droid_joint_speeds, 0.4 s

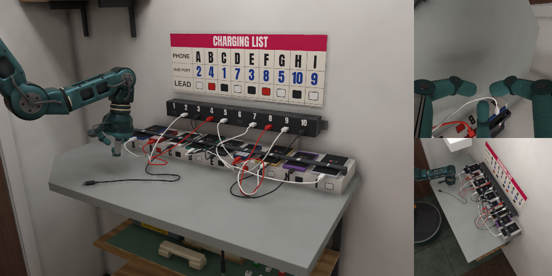R joints -8 17 84 -3 -113 -75, 446 132 75, -5 58 -82, 22 80 55, 22, tips 0 -19 136, 17 10 136, -17 10 136. Torso joints 815. Base. Camera 146 -1018 491, 46 82 -33, 87 -50 -3

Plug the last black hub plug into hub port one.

[-0.18, 0.14, -0.35, -0.70, 0.00, -1.04, 0.85, 0.000, 0.000, 0.000, 0.000, 0.000, 0.000, 0.000, 0.000, 0.000, 0.000, 0.000, 0.000, 0.000]
